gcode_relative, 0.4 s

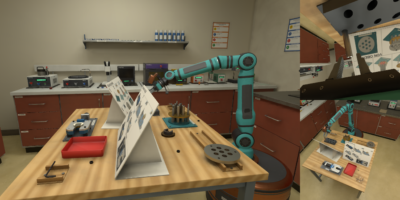R 819 15 976, 79 18 -58, -22 98 0, 37. Base. Camera 587 1414 1262, 15 -96 -23, -99 -15 0

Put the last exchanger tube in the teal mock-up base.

G91 G1 X5.2 Y0.9 Z-4.9
